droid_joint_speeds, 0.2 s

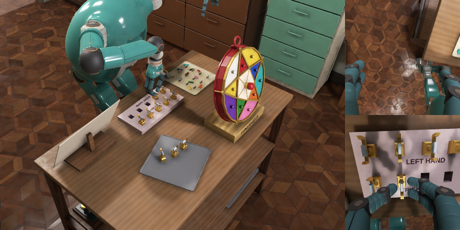R joints 125 82 -89 135 -80 81 -4, 384 -203 64, 0 -4 -100, -14 -99 4, 17, tips 0 -18 145, 12 17 147, -12 16 146. L joints 114 115 -60 122 -62 103 -51, 362 379 211, 1 0 -100, 0 -100 0, 126, tips 0 75 145, 12 -74 147, -12 -74 147. Torso joints 362. Base. Camera 1063 -1255 1090, -35 64 -68, 87 50 2

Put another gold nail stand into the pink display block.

[0.14, 0.13, 0.12, -0.13, 0.26, 0.19, 0.03, 0.86, 0.000, 0.000, 0.000, 0.000, 0.000, 0.000, 0.000, 0.000, 0.000, 0.00, 0.00, 0.00, 0.00, 0.00, 0.00, 0.00, 0.00, 0.000, 0.000, 0.000, 0.000, 0.000, 0.000, 0.000, 0.000, 0.000, 0.000, 0.000, 0.000, 0.00]
